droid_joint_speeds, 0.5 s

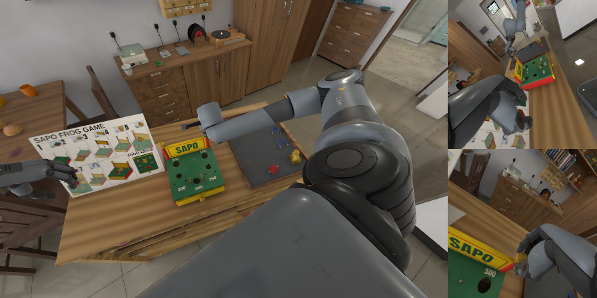R joints 52 72 -81 117 28 -66 100, 568 -237 1051, 1 1 -100, 93 -36 1, 20, tips 17 27 123, 25 63 124, 6 65 124, -13 40 66. L joints 31 75 -27 110 109 -71 -48, 515 256 1157, -2 0 -100, -17 98 0, 35, tips 17 -21 123, 26 -72 125, 6 -73 124, -15 -73 121. Torso joints 852. Base. Head -33 54. Camera 112 -40 1597, 49 -32 -81, -55 -84 0

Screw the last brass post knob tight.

[0.00, -0.02, 0.01, 0.00, 0.01, -0.06, 0.06, 0.95, 0.001, 0.004, -0.001, 0.000, -0.006, -0.002, 0.000, -0.005, -0.001, 0.000, 0.000, -0.008, 0.00, 0.00, 0.00, 0.00, 0.00, 0.00, 0.00, 0.64, 0.000, 0.000, 0.000, 0.000, 0.000, 0.000, 0.000, 0.000, 0.000, 0.000, 0.000, 0.000, 0.000, 0.000, 0.000, 0.000, 0.00, 0.00]
